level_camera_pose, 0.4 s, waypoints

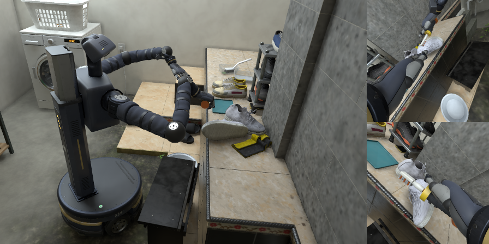R 177 731 1318, 20 98 1, 96 -20 21, 0, tips 65 96 78, 21 41 88, 5 38 83, -11 38 76, -28 42 68. L 1 708 1581, 2 98 -19, -77 14 62, 28, tips 55 -104 75, 26 -141 101, 4 -154 102, -18 -145 98, -40 -123 85. Base. Camera 1564, 3 53 85, 100 -6 0
R544683579520598501596480521000t500500500i500500500m500500500r500500500l500500500 L500677645502598481423514562028t500500500i500500500m500500500r500500500l500500500 B500500500

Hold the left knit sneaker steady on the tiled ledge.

Rt499499502i500499494m500500492r500499495l500500498 L500677645502598481423514562029t501500500i501497496m500501500 B487500527
